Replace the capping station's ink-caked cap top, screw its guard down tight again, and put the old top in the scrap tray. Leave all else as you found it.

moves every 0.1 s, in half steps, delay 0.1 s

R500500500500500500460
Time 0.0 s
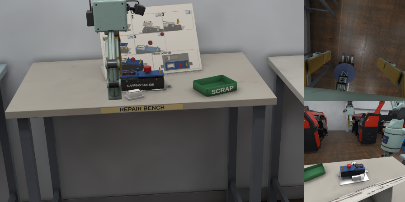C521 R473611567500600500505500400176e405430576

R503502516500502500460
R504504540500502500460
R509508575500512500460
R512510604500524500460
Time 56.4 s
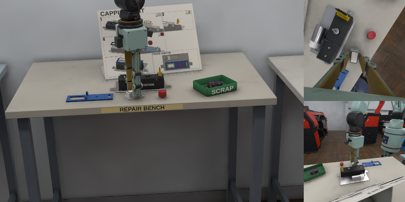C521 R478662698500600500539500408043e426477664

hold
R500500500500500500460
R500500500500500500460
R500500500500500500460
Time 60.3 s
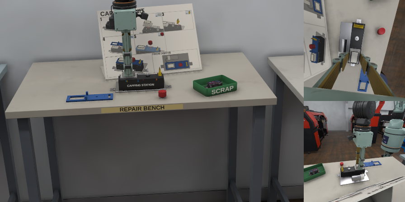C521 R472647722500600500504500400048e414471674

R443468470
R415490454
R403512448
R403530446
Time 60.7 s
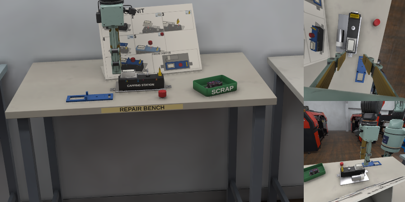C521 R457644713502600501504501400072e407461671

R403538446
R413534451
R428530459
R449522472
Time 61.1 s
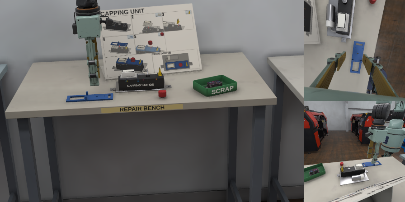C521 R438652703502600501504501400072e403458672

R469514483
R483508490
R491506493
R495502498
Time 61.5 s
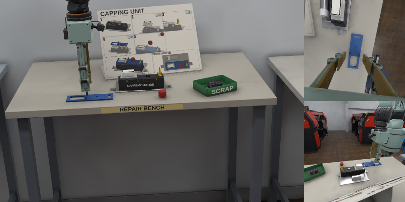C521 R433654700501600500504500400072e403458673

hold
R500500500
hold
hold
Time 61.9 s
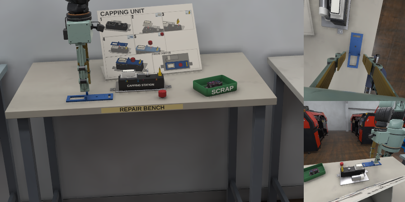C521 R433654700500600500504500400072e403458673

R500522500
R502544499
R503548501
R500534500
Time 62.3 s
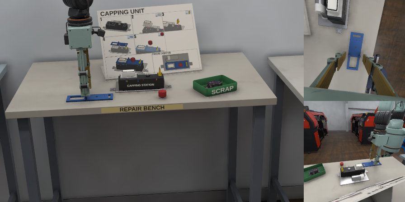C521 R433661700500600499504499400072e406464676

R500518500
R500510500
R500504500
hold
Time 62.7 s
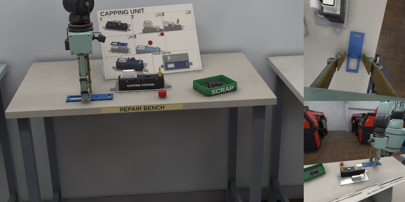C521 R433664700500600500504500400072e408466677

R501500502500500500460
R500500500500500500460
R500500500500500500460
R500500500500500500460
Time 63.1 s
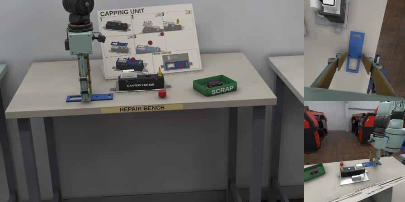C521 R433664700500600500504500400056e408467677

R500500500500500500460
R500500500500500500490
R500500500500500500490
R500500500500500500490
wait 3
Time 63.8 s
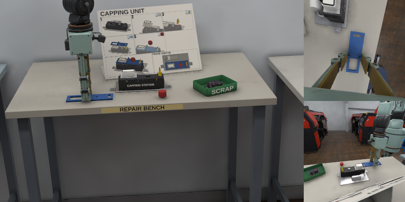C521 R433664700500600500504500400054e408467677

hold
R505478502
R513454505
R530428513
R552418525
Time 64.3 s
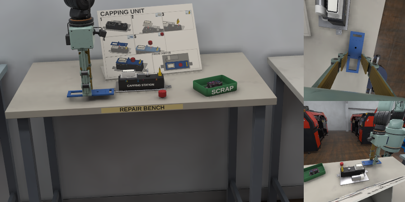C521 R436655701501600500504500400054e405460673

R573424534
R587438541
R601460546
R607474550
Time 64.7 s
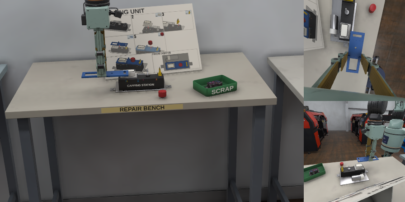C521 R454641709499600499504499400054e406458669

R609484551
R607488550
R592498541
R573510532
